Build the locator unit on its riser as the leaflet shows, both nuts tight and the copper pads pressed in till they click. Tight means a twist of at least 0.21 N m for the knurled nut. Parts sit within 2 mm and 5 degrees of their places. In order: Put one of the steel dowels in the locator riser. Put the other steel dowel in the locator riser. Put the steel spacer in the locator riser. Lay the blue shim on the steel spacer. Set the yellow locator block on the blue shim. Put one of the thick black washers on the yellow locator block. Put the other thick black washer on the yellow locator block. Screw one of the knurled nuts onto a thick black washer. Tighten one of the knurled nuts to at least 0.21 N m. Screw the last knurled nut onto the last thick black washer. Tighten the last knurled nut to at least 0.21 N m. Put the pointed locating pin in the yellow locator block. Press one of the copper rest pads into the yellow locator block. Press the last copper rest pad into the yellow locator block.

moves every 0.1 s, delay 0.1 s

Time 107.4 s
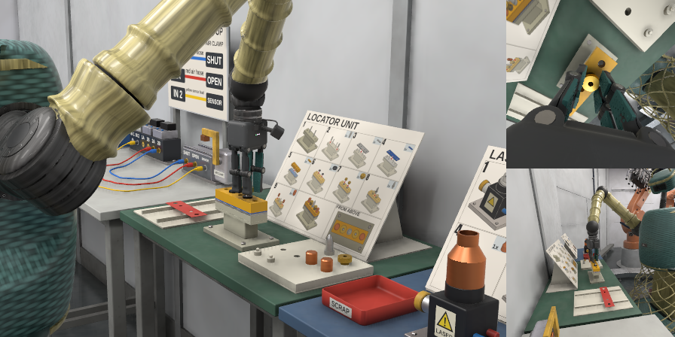C513 R501600650500600501423501436024e510468556

R500504499498543500500
R499504499499534500500
R499504499499530500500e458481522
R499504499499523500500e452481525
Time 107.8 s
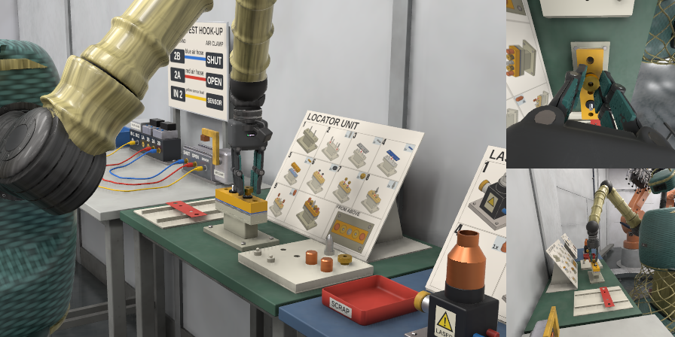C513 R501600650499600501401500487024e496460562

Re472491516
hold
R500504499
hold
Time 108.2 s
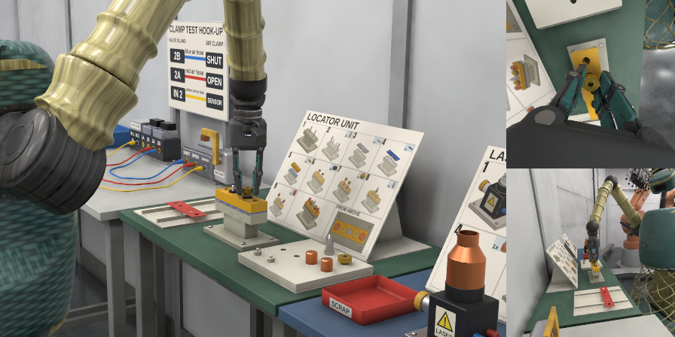C513 R501600650500600500400500497024e489457566

R500504499499501500510
hold
hold
R499501500500499500500
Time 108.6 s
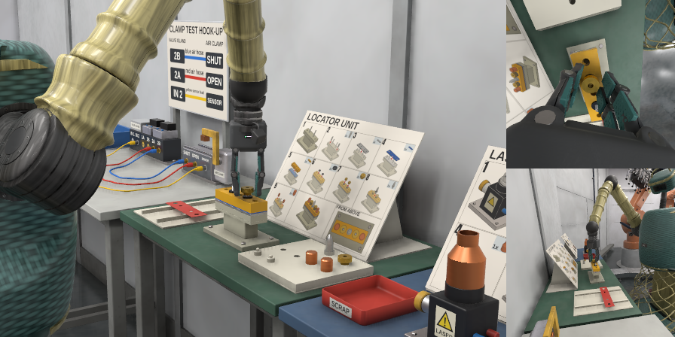C513 R502601649500600500400500497034e489457566

R499499500500487500500
R499499500500467500500
R501500500500453500500
R501500500501448501500
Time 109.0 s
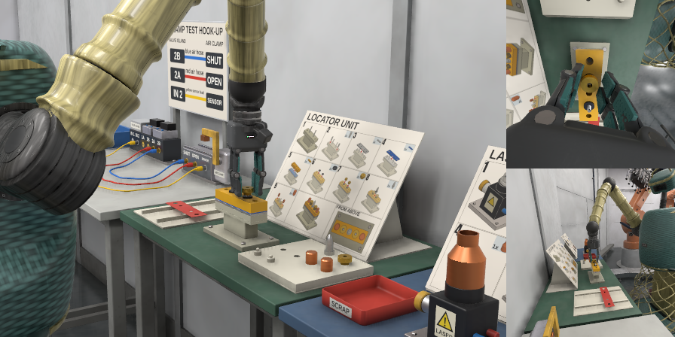C513 R501601649500600499411500455034e498461562

R500500500500448501500
R499500500500447500500
R499500501501448500500e530521486
R500500500501448500500
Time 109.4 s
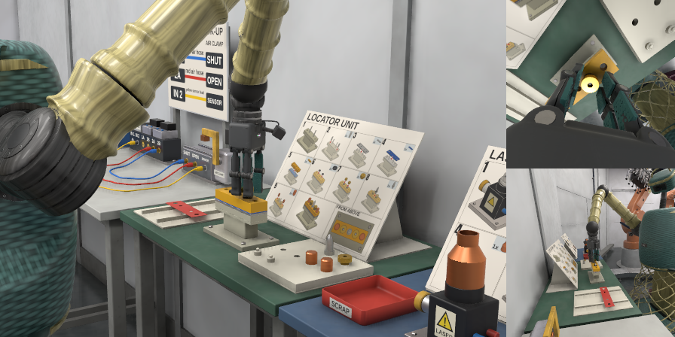C513 R501601650500600500471500404034e513471555

R500500500500448500500
R500500500500448501500
R500500501500448501500
R500500500500448500500
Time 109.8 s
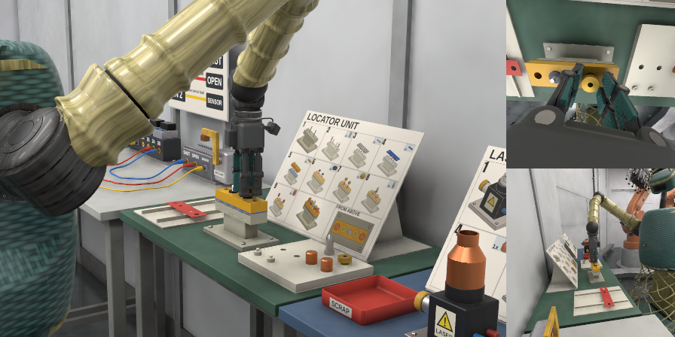C513 R501601650500600500548500412034e526482549

R499500500500448500500
R499500500501447500500
R500500500501447500500
R500500500500448500500
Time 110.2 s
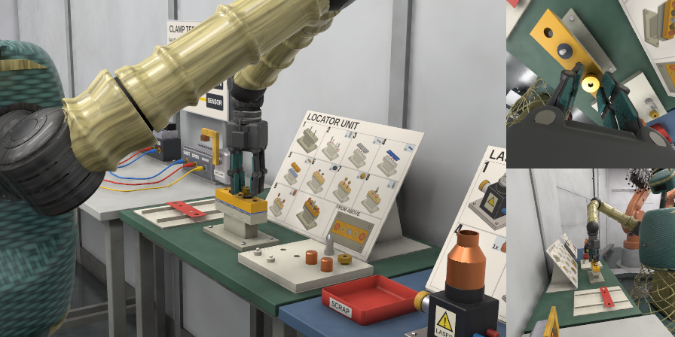C513 R501601649501600501597500474034e534492546

R499500500500448500500
R499500501500448501500
R500500500500448501500
R500501500500448500500
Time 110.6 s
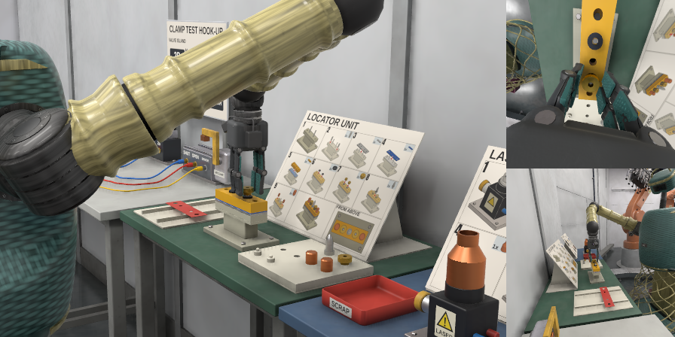C513 R501601650500600500586500551034e540501543

R500500500500447500500
R499500501500448500500
R499500500500448500500
R500500500500448500500
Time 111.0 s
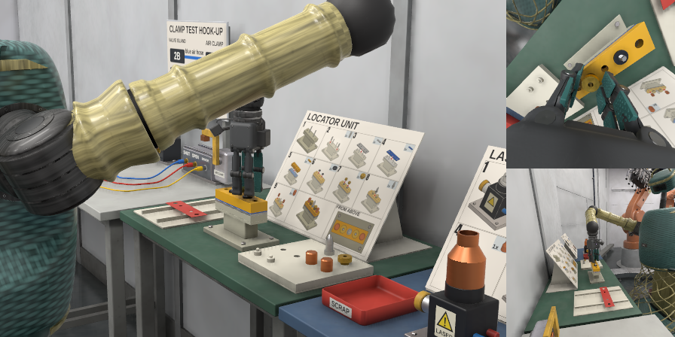C513 R501601650500600500523500597034e544509542

R500500500500447500500
R500500500500448500500
R500500500500448500500
R499500500500449500500
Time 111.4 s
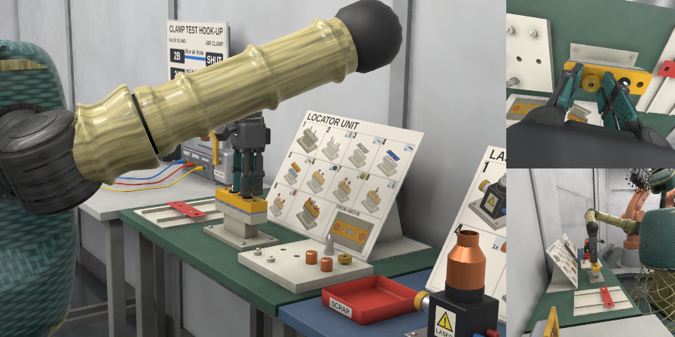C513 R501601650500600500446500584034e546515542

R499500500500460500500
R500500501500480500500
R500500500500495500500
hold
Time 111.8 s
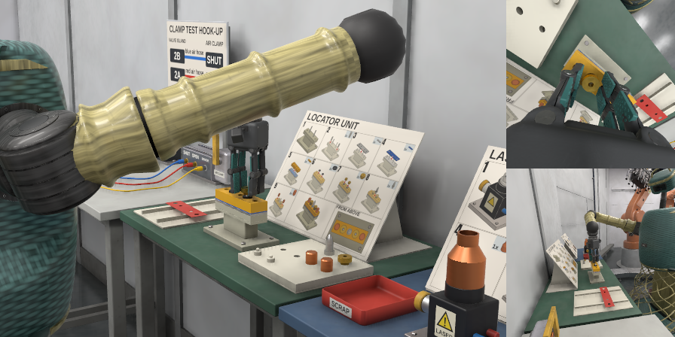C513 R501601650500600500419500559034e547518542

hold
R500500500500500500479
hold
hold
R500500500
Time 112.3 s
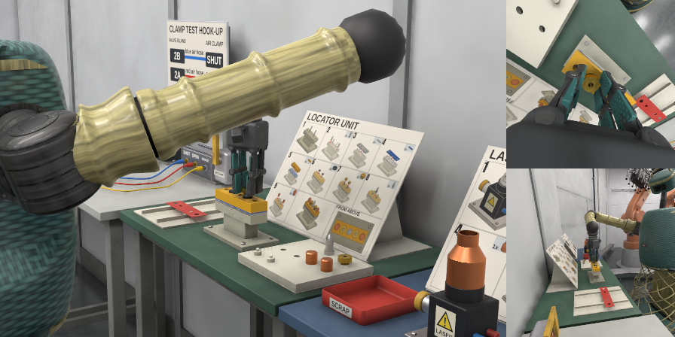C513 R501601650500600500419500559024e547518542

R500500500500510500500
R500500500500530500500
R500500500500545500500
R500500500500550500500
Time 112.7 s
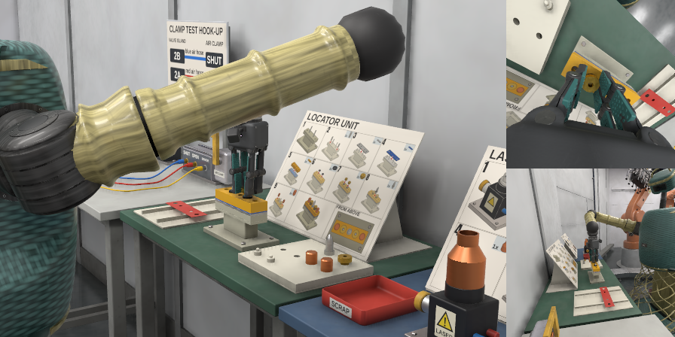C513 R501601650500600500440500580024e546515542

R500500500500551500500
R500500500499551500500
R500500500499551500500
R500500500500551500500
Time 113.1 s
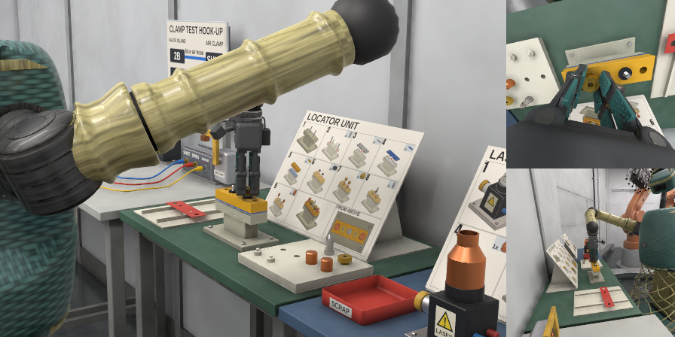C513 R501601650500600500513500599024e543508542

R500500500499551500500e493486502
R500500500499551500500
R500500500499553500500
R500500500499553500500
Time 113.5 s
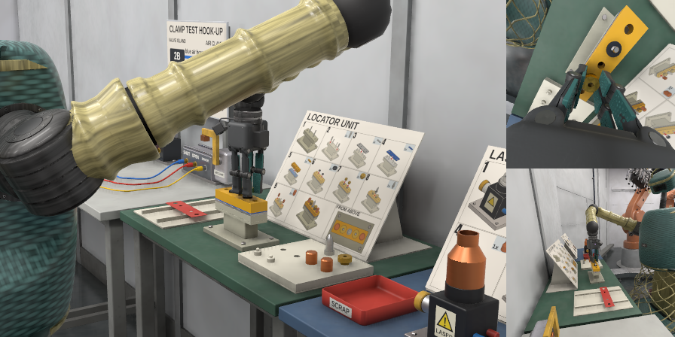C513 R501601650500600501579500561024e540501544

R500500500499553500500
R500501500499552500500
R500501500499553500500
R500501500499553500500
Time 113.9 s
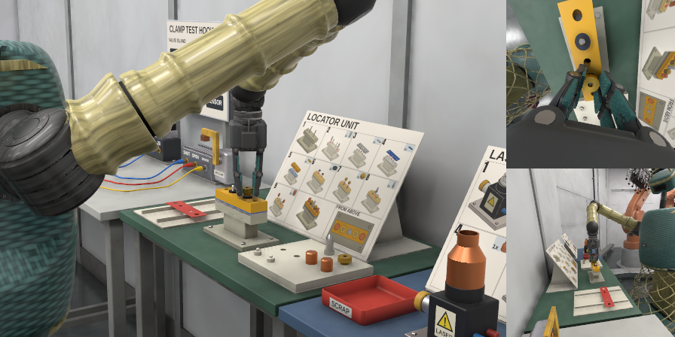C513 R501601650500600501599500485024e534492546

R500501500499553499500
R500501500499553499500
R500501500499553500500
R500501500499553500500
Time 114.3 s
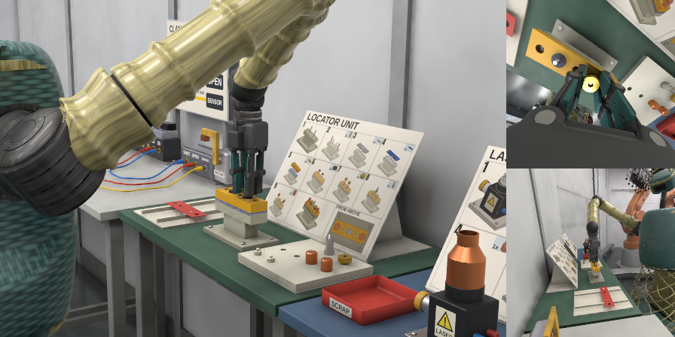C513 R501601650500600501557501418024e526482549

R500501500499554500500
R499501500499553499500
R499501500499553499500
R499501500499553500500
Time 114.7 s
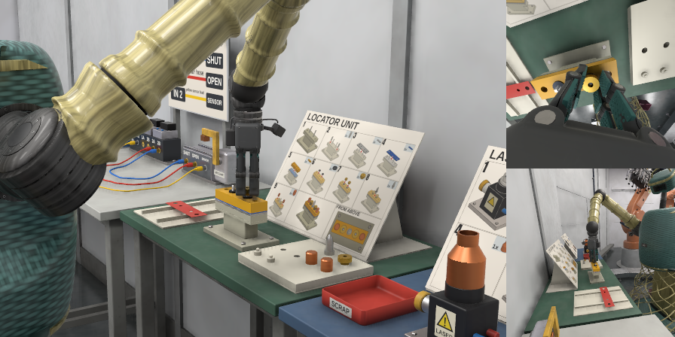C513 R501601650500600501479501402024e514471554

R499501499499552500500
R499502499498553500500
R499502500498552500500
R499502500499544500500
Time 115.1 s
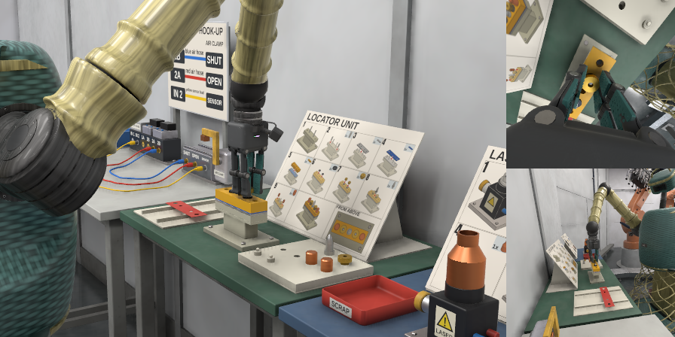C513 R501601650500600501415500448023e500462561

R499502500499535500500
R499502499498532500500e464487520
R500502499499522500500e465488519
R499502500499509500500
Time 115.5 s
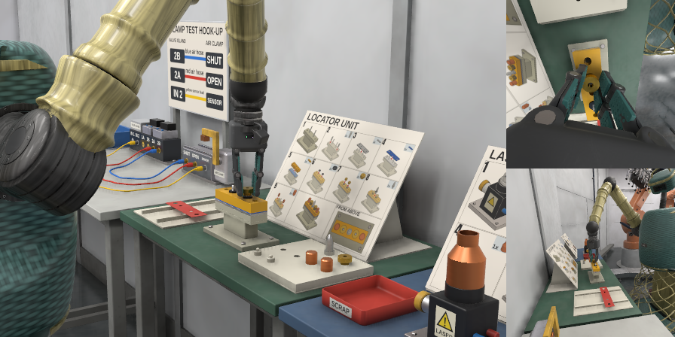C513 R501601650500600501400500499023e486456567

hold
R500502499499499500500
R500502500499499500511
hold
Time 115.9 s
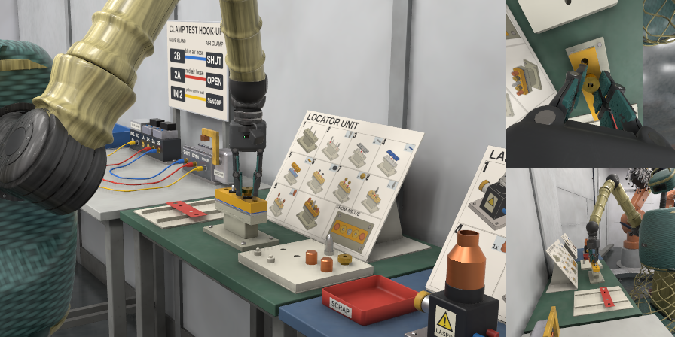C513 R501601650500600500400500504024e485456568

hold
R499499500
R498499500500499500500
R499499500500483500500
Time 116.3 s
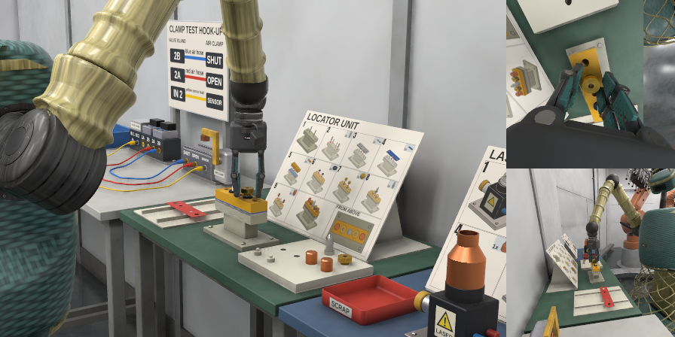C513 R501601650500600500400500503035e485456568

R500500500500462500500
R501500500500451500500
R500500500500448500500
R499500500501448500500
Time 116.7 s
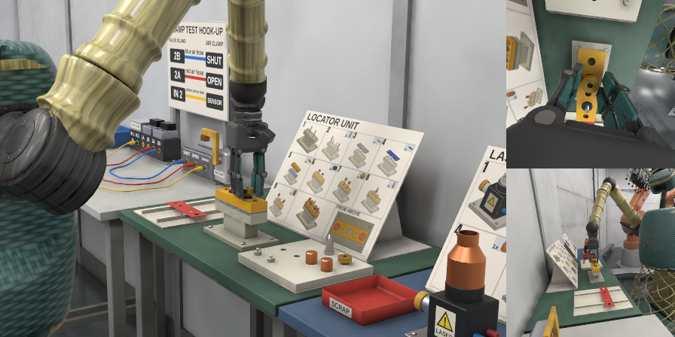C513 R501601650500600499415500448035e499462562

R500500500501448501500
R500500500500448501500e533522485
R500500500500448500500
R499500501500448500500
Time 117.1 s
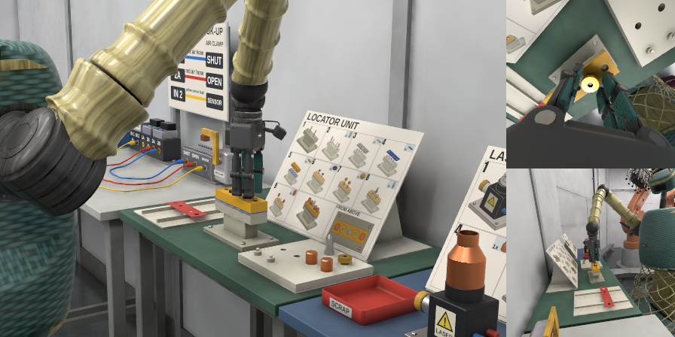C513 R501601649500600500478500402035e514471555

R500500500500448500500
R501500500500448500500
R499500500500448501500
R499500500500448501500
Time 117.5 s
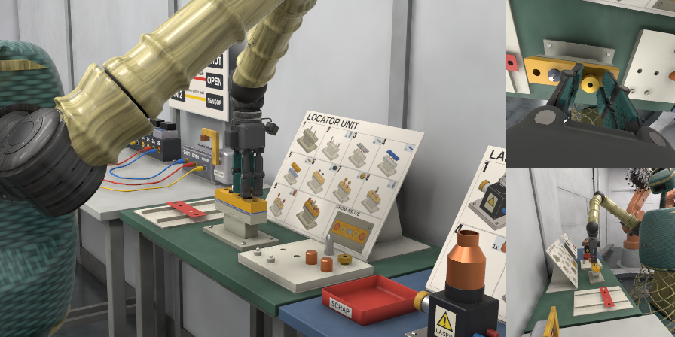C513 R502601650501600500555499416035e526482549

R500500500501448500500
R500500500501448500500
R499500500500448501500
R499500500500448501500e514519495
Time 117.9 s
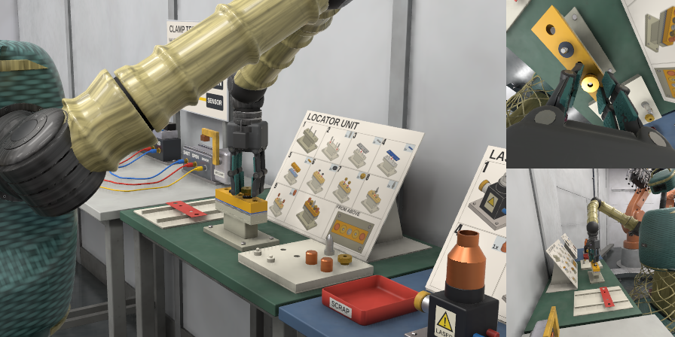C513 R501601650500600500598500481035e535493546

R500500500500448500500
R499500500500447500500
R500500500500448500500
R500500500500448500500
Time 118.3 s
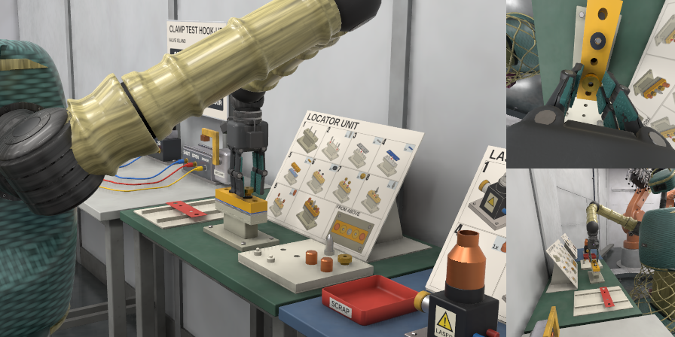C513 R501601649500600500582500557035e540501544

R500500500500448500500
R499500500500448500500
R499501500500447500500
R500500501500447501500
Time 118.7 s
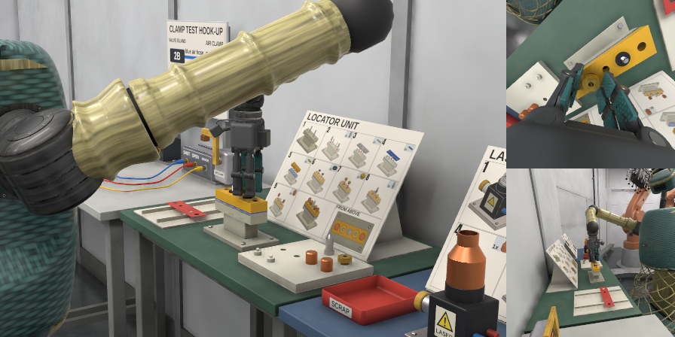C513 R501601649500600500516500599035e544509543

R500500500500448501500
R500500500500448500500
R500500500500449500500
R499500501500464500500
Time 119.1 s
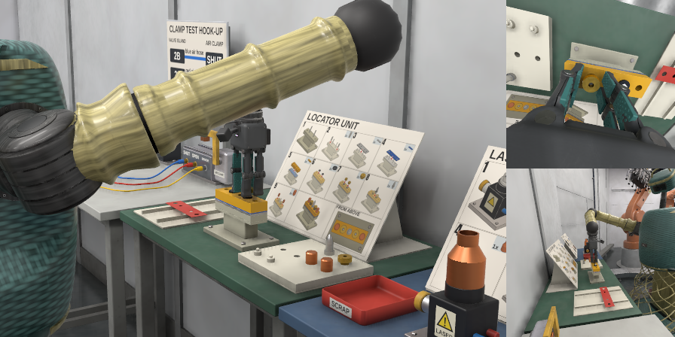C513 R501601649500600500440500580035e546515542

R499500500500485500500
hold
hold
R500500500500500500479
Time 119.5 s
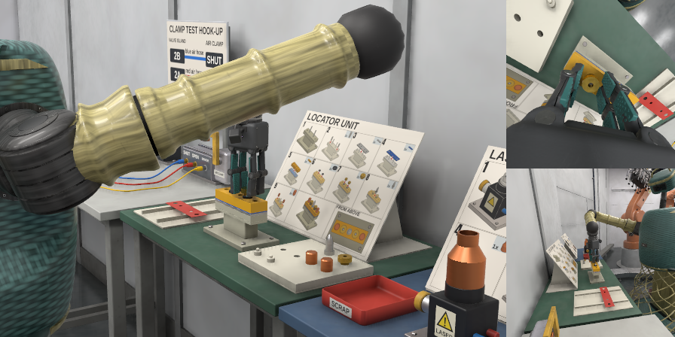C513 R501601649500600500424500565035e547516542

hold
hold
hold
R500500500500501500500
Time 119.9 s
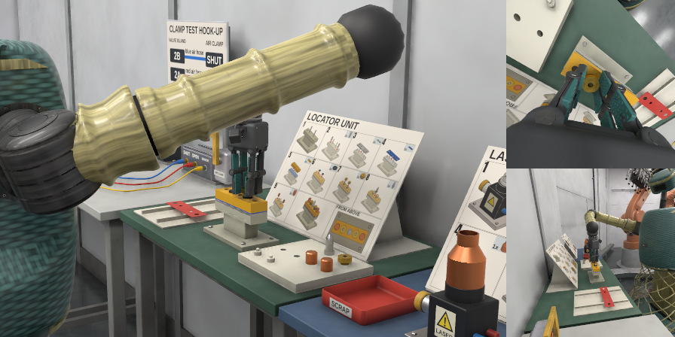C513 R501601650500600500424500564024e547516542

R500500500500516500500
R500500500500537500500
R500500500500548500500
R500500500500551500500
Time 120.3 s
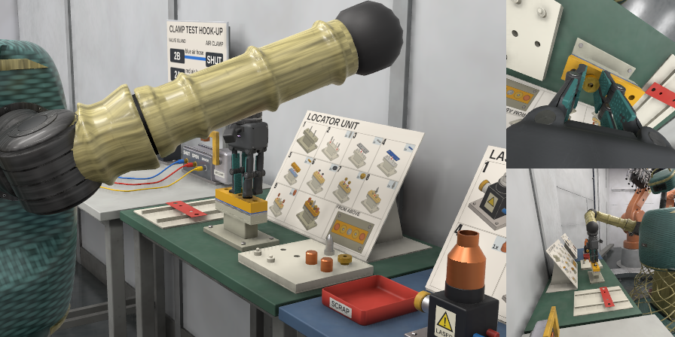C513 R501601650499600500452500588024e545512542

R500500500500552500500
R500500500500552499500e494487502
R500500500499551499500
R500500500500551500500
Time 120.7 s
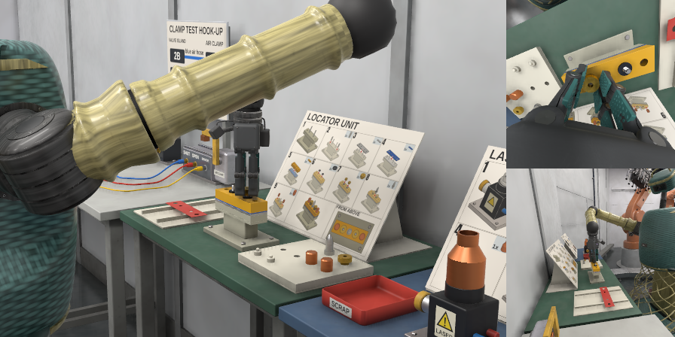C513 R501601650500600500528500596024e542506543

R500500500500551500500
R500500500499551500500
R500500500499552500500
R500500499499552500500
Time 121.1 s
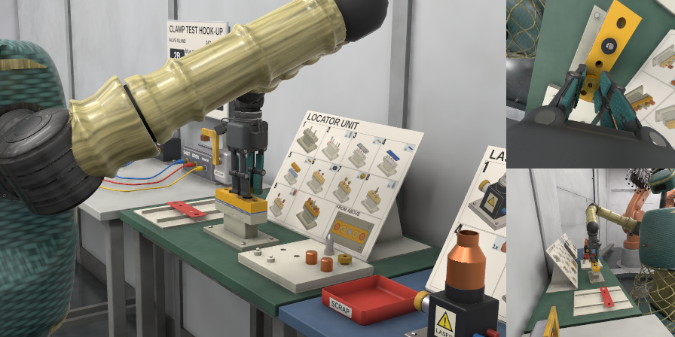C513 R501601650500600501588500548024e538498544

R500500499499551500500
R500500499499551500500
R500500499499551500500
R500500499499551500500
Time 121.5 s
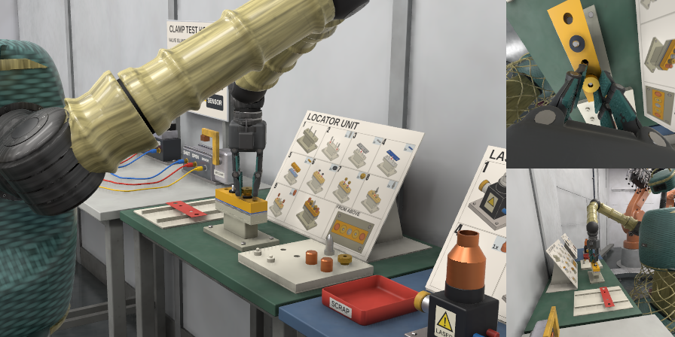C513 R501601650500600501596500472024e532490547

R499501499499552500500
R499501499499552500500
R499501499499551500500
R499501499499551500500
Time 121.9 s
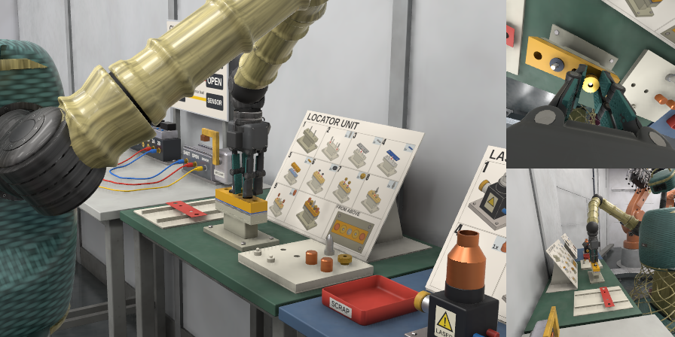C513 R501601650500600501548501412024e524480550

R499501499499551500500
R499501499498551500500
R499501499498551500500e466475517
R499501500498552499500
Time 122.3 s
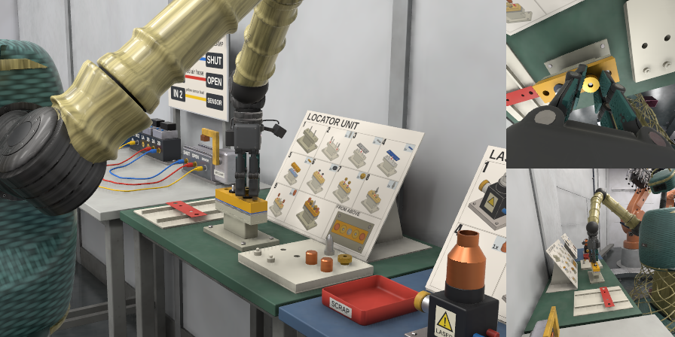C513 R501601650499600501472501404024e512469555

R499501500498551499500
R499501500498551500500
R499501500498551500500
R499502500498551500500
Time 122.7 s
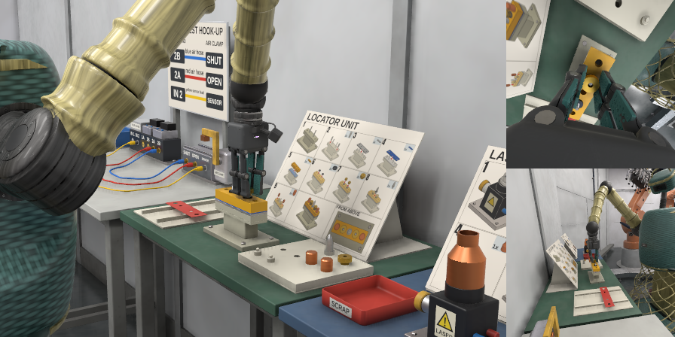C513 R501601650499600501412500453024e496460563

R499501500499535500500
R499501500499515500500
R500501500499503500500
hold
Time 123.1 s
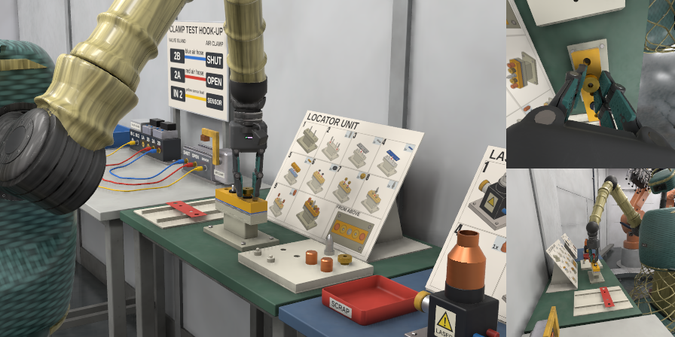C513 R501601650500600501400500493024e489457566

R499501500499499500511
hold
hold
hold
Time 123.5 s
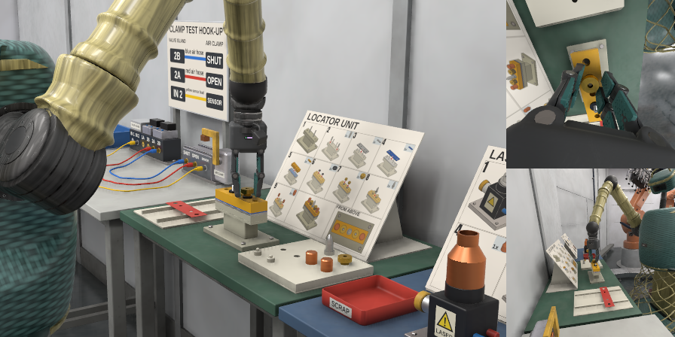C513 R501602649500600500400500493035e489458566

R500500500500499500500
R500500500500484500500
R500500500500463500500
R501500500500451500500
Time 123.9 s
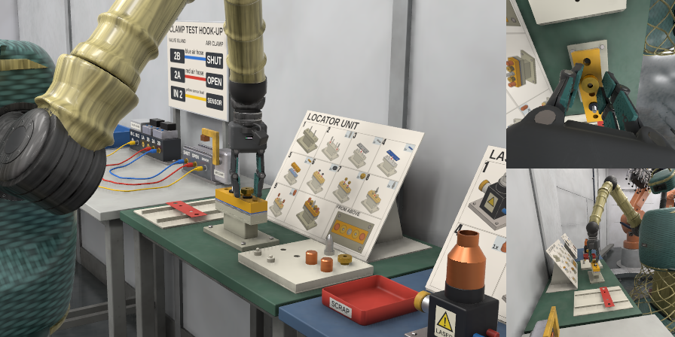C513 R501602650500600500403500475035e495460564

R501500500500448500500
R500500500500448500500
R499500500501449501500
R499500500501448501500e531522485
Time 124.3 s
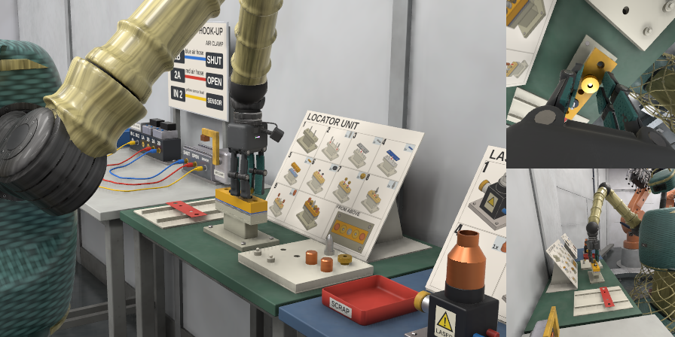C513 R501602650500600499450500414035e511469556

R500500500500448500500
R499499501500448500500
R500499501500449500500
R501500500500449500500
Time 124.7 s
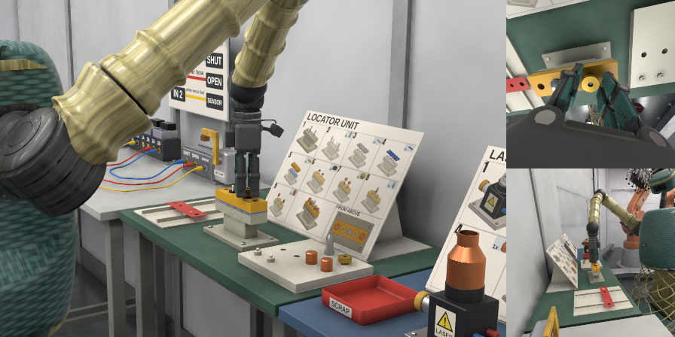C513 R501601650500600500526500404035e523479551

R500500500500448501500
R499500500500448501500
R499500500501449500500
R499500500501449500500
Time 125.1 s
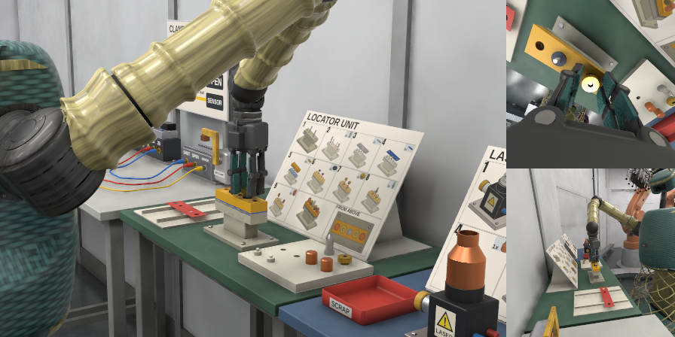C513 R501601650500600500587500451035e532490547

R499500500500448500500
R500501500500448500500
R500501500500448501500
R500500500500448501500
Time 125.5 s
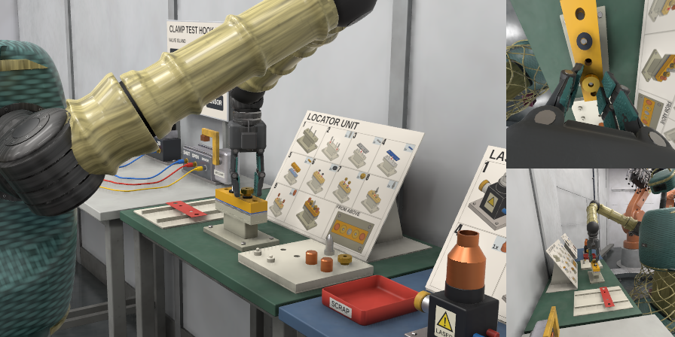C513 R501602650500600500596500528035e539499544

R500500500500449500500
R499500500500449500500
R499499501500448500500
R500500500500448500500
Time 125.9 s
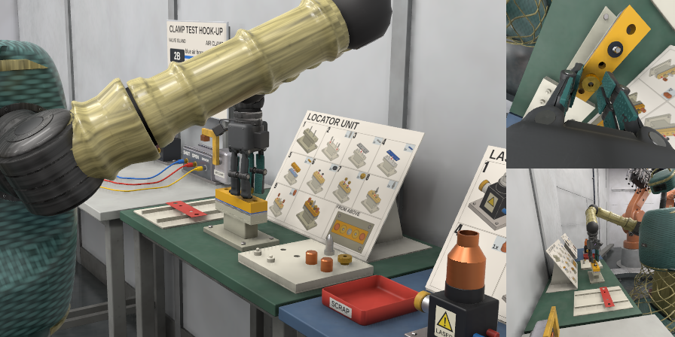C513 R501602649500600500548500588035e543507543

R500500500500448500500
R500500500500449500500
R499500500500448500500
R499500500500448500500
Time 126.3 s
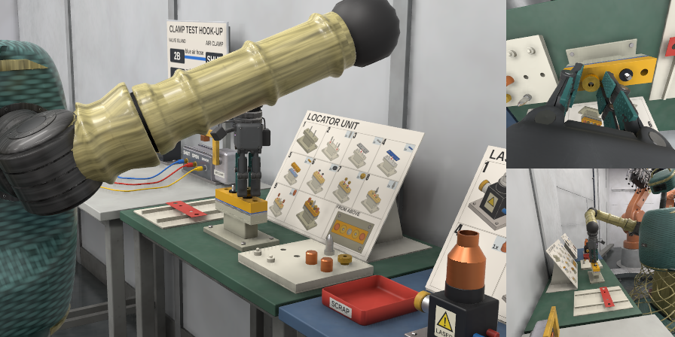C513 R501602649500600500471500596035e546514542

R500500501500449500500
R500500500500464500500
R500500500500485500500
hold
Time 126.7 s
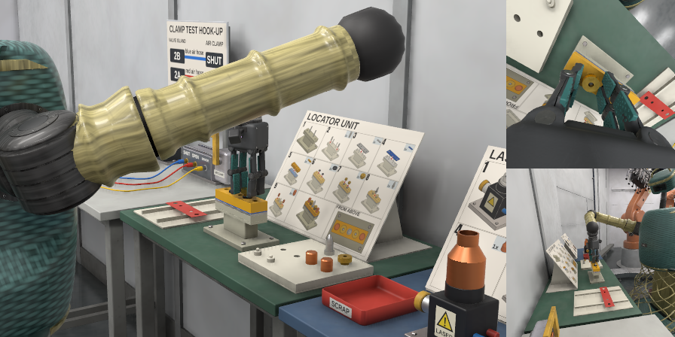C513 R501602649500600500420500561035e547517542

hold
R499500500500500500479
hold
hold
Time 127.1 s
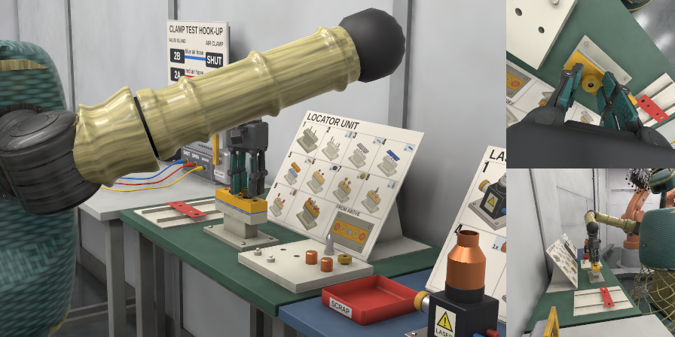C513 R501602649500600500420500560025e547517542

hold
R500500500500507500500
R500500500500526500500
R500500500500543500500
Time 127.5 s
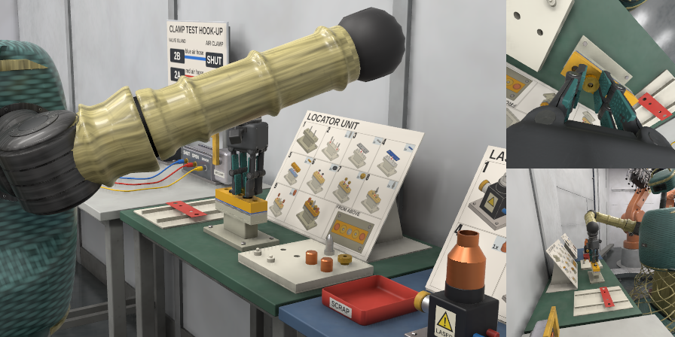C513 R501602650500600500432500573024e547516542

R500500500500550500500
R500500500500550500500
R500500500500550500500
R500500500499551500500
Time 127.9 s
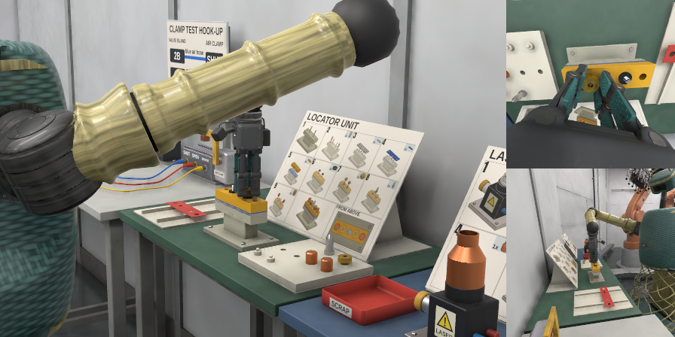C513 R501602650500600501501499600024e544510542

R500500500499551500500
R500500500499551500500
R500500500499551500500e493486503
R500500499499552500500
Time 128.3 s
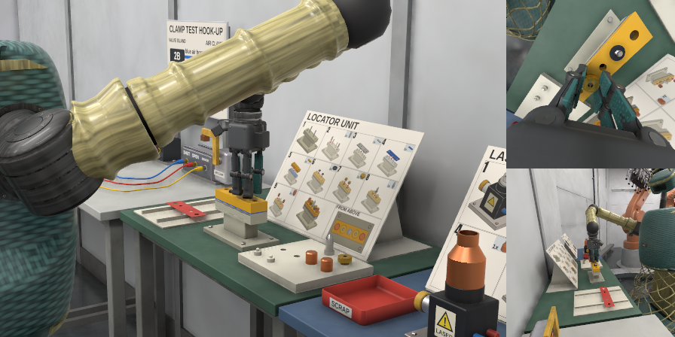C513 R501602650500600501571500570024e541503544

R500500499499553500500
R500500499499553500500
R500501499499553500500
R500501499499553500500
